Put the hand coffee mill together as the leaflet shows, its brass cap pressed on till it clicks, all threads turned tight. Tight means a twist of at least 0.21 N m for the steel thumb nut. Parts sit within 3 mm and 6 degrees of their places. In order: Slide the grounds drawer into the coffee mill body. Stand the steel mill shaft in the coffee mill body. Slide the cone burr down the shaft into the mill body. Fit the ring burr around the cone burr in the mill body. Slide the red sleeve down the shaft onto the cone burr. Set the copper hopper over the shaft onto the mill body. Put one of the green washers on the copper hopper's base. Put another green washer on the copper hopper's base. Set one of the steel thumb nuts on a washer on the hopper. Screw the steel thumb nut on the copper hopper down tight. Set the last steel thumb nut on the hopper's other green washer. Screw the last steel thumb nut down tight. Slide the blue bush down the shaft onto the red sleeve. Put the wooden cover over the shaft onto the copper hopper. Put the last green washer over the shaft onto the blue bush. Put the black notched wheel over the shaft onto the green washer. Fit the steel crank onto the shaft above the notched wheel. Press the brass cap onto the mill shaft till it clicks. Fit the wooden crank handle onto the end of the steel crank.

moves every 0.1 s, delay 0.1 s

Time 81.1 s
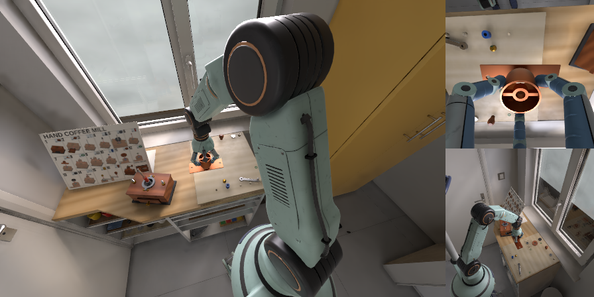C550 R471635356501600501406500533052t500467646i530518646m470517646e512517301

R462468488499504501500
R461470488500505501500
R460472488500505500500
R459474487499504500500
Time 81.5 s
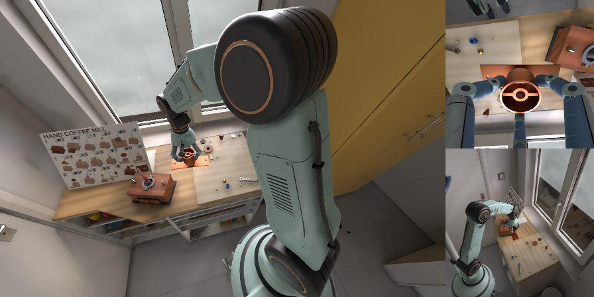C550 R454621350500600500408500540052t500467646i530518646m470517646e508517297

R458476487499504500500
R457478487500505500500
R456479486500505501500
R456482486500505501500
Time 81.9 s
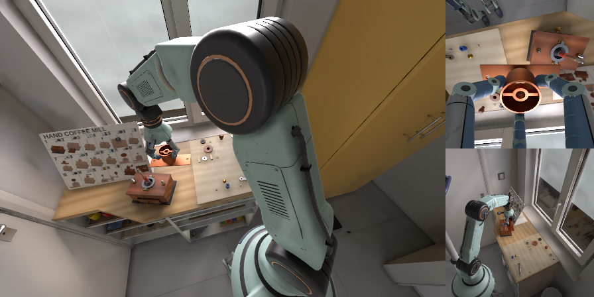C550 R435611344501600500411501546052t500467646i530518646m470517646e500520296

R455485486500506501500
R453491485500505500500
R457498486500505500500
R469507491t500516495i480487492m520489492
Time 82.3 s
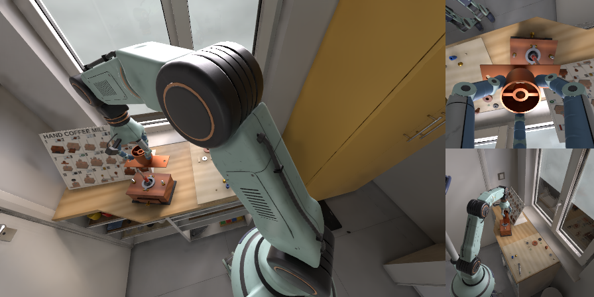C550 R415606338501600500415501553052t500467646i530518646m470517646e488528296

R483512495500502501500
R493509498
R499503500
hold
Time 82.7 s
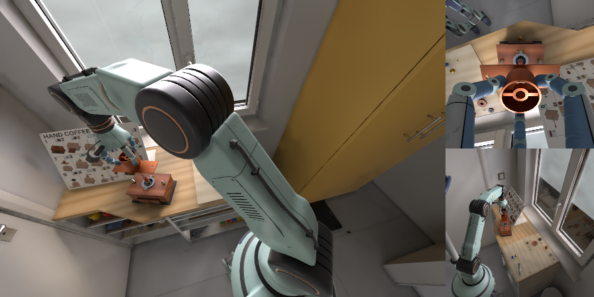C550 R408609336500600500417500556052t500467646i530518646m471517646e484530297

hold
R500510500
R500521501499500501500
R500529501
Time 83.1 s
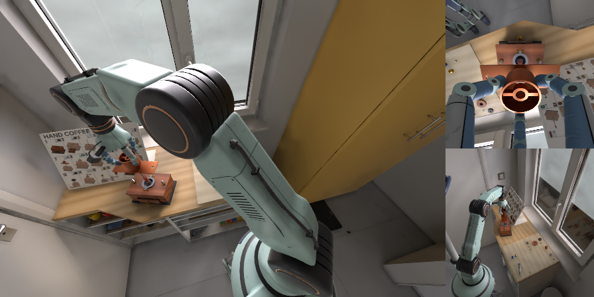C550 R408613336500600500417500556052t500467646i530518646m471517646e484531297

R500532500
R500534500
R500533500
R500527500
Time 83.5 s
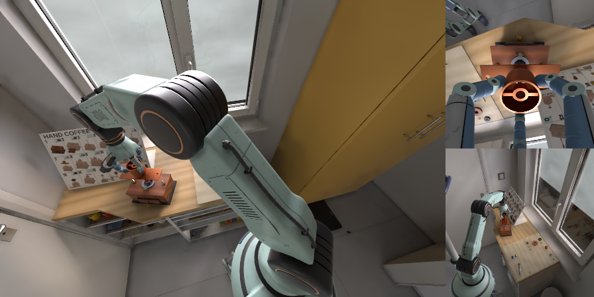C550 R408627336499600499417500556052t500467646i530518646m471517646e481535299

R500521500
R500510500
hold
hold
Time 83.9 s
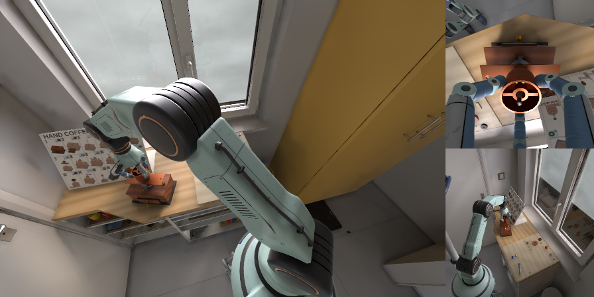C550 R408634336499600499417500556052t500467646i530517646m471517646e479536300

R500502499
R500505499500500499500
R500508499
R500509499
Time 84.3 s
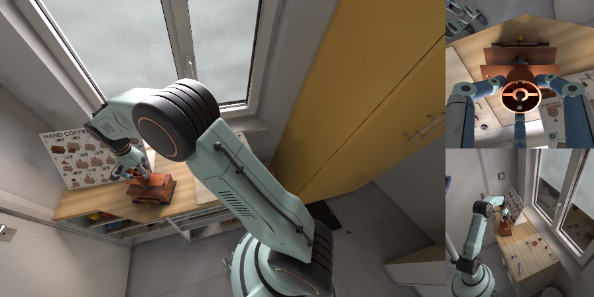C550 R408636336500600499417501556052t500467646i530517646m471517646e479537300

R501510500
R501510500
R500509500
R499508500
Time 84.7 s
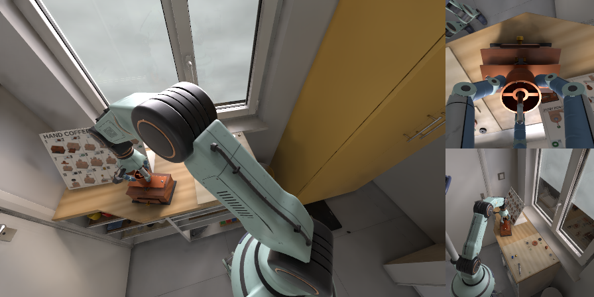C550 R408641335500600499417501556052t500467646i530517646m471517646e477539301

hold
R501501500
hold
hold
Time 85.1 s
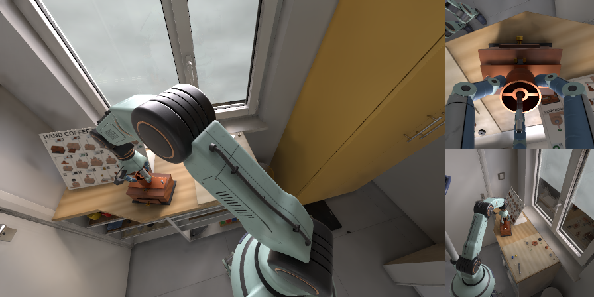C550 R409642336500600499417501556052t500467646i530517646m471517646e477539301

Rt500515495i481490493m519489493
Rt500506500i487493497m512493497
Rt500489504i506504504m493504504
R500501500t500468504i528516504m471517504
Rt500457500i537521500m463521501
Rt500467497m471517497
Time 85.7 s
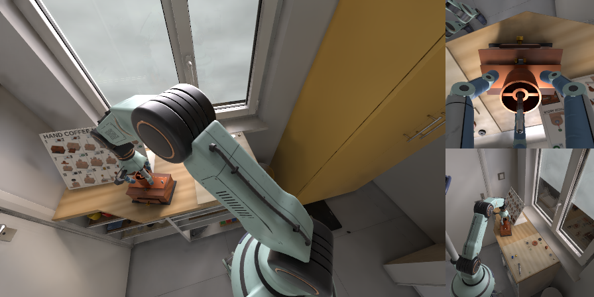C550 R409642336500600499417501556109t500436651i554531651m446531651e477539301

Rt500483496i517510495m483510495
Rt500492498i508505498
Rt500496499
Rt500497499i501501500
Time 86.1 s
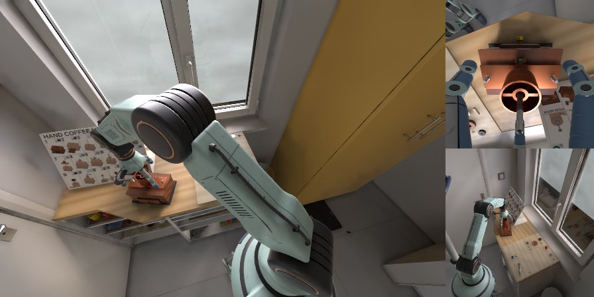C550 R408642336500600499417501556142t500418647i571541647m430541647e477539301

R500497500t500506500i494497500m505497500
R501486500t500513500i489494500m511494500
R504472501m510494500
R513461504t500509499i491495499m510494499
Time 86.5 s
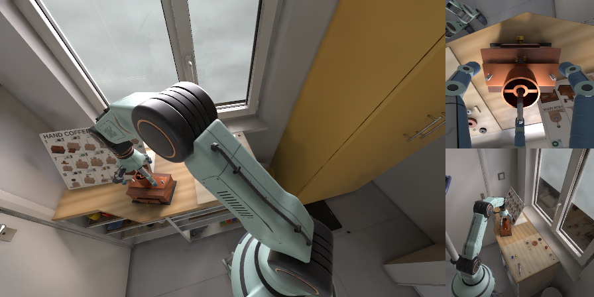C550 R409636336500600499417501556126t500429647i561536647m440535647e479537300

R523457506t500506500i491495500m510494500
R535464509t500505500i491494500m510494500
R543474512t500506500i490494500m511494500
R548485513t500507500i490494500m510494500
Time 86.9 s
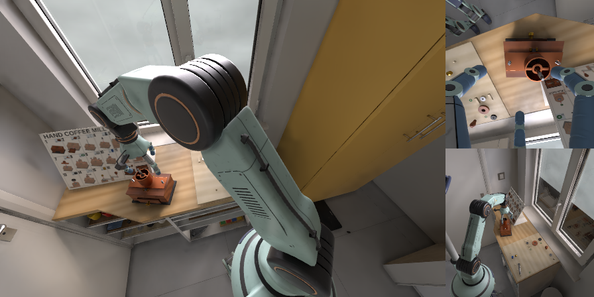C550 R423621340500600499417500556103t500437647i551529647m452528647e492525298

R550494513500499499500t500508500i490494500m510494500
R552501513t500508500i490494499m510494496
R552506514t500509500i490494495m510494492
R551510514500499500500t500509500i490494490m512493487
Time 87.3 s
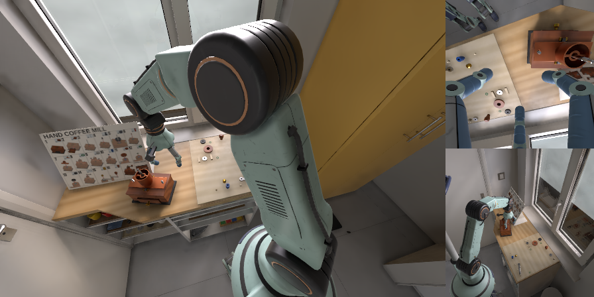C550 R446620346500600499417500555075t500447647i538522645m465520643e505518296

R551513514t500508500i489494488m510494490
R551515513t500511493i490494491m509495494
R550516513t500512489i491495495m509495498
R548517513500499499500t500512488i492495499m505497500
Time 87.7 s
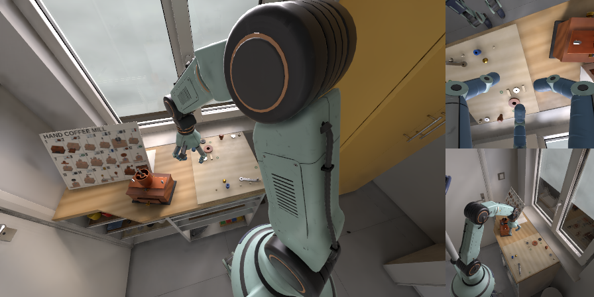C550 R468627352499600499416500554046t500461641i525514633m477513633e514515297

R549519513t500512492i495497499m504497500
R549521512t500509496i495497500m504498500
R548522512t500507499i496498500
R548523512501499499500t500505500
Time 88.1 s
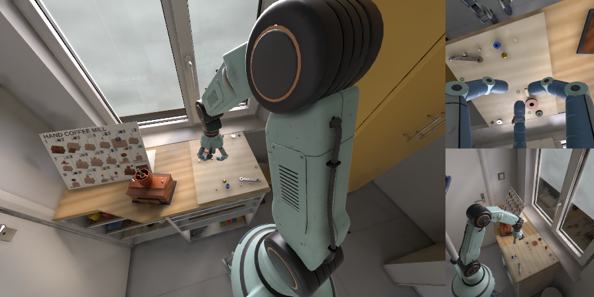C550 R490636357499600499415500553029t500474633i518510633m482510633e520515301

R547524513t500504500m501499500
R546524513t500503499i498499499m501499499
R546525513t500505497i494497496m506497496
R546526512t500501499i498499499m502499499
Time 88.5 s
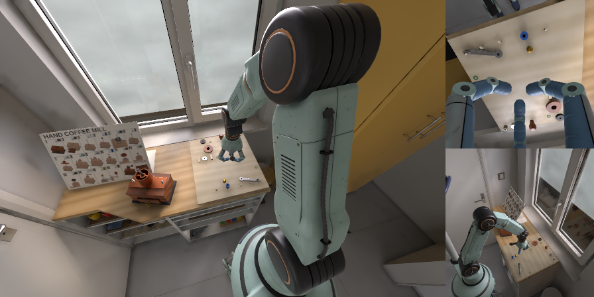C550 R511646363500600499415500553021t500479632i515509632m485509631e525518308

R545527512500499500500t500504498i494497497m506497497
R545528512t500500501i501500501m499500501
R543529512t500501502i504502502m497502502
R542531511501499499500
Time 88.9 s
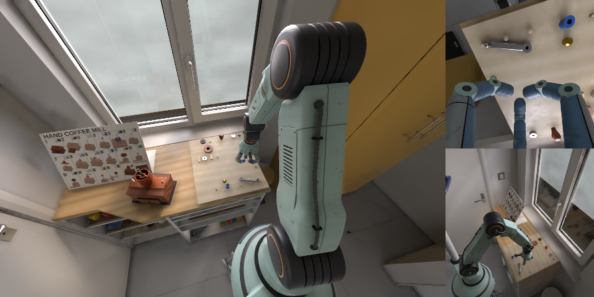C550 R530659368499600499414500552018t500481632i514508631m486508631e533524320

R538531510
R529527508
R519521506
R509512503
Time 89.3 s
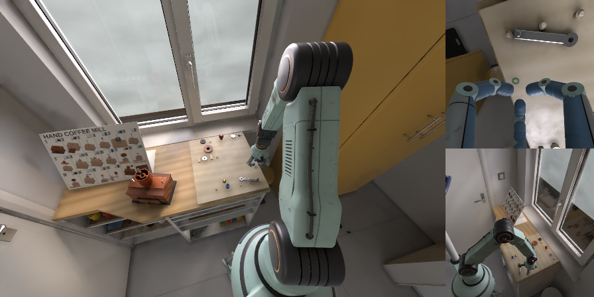C550 R544671371500600499414500551022t500481633i517510632m484510632e539532329

hold
hold
hold
R500511501
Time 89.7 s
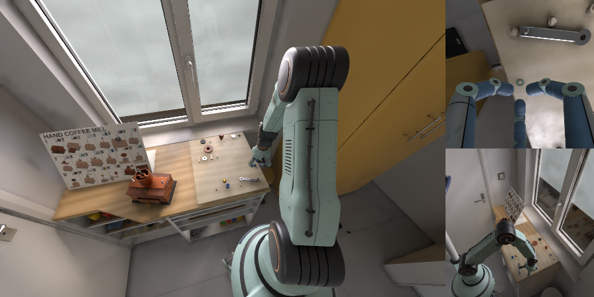C550 R544671372500600500414500551022t500481633i517510632m484510632e540533330

R500523502
R500523502
R500516501
R500509500
